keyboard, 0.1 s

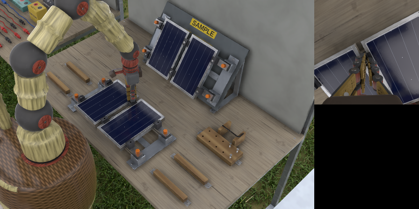R -115 1361 1327, -1 100 0, 30 1 -95, 6. Base. Camera 1475, 0 73 69, 100 0 0

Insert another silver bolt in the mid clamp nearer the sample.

> z16
